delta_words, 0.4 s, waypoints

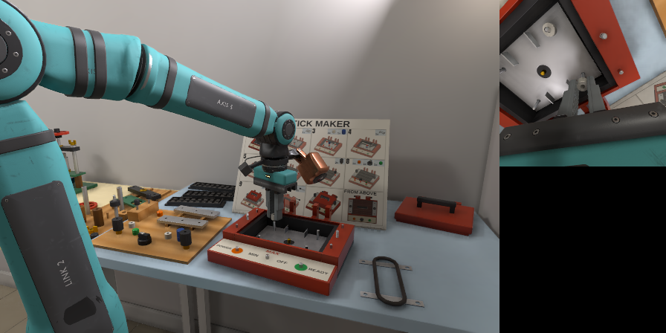R 58 316 757, 0 100 0, -66 0 75, 15. Camera 368, -1 24 97, 100 2 0

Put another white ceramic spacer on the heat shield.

R left 1 down 7 tipaway 0 close 15
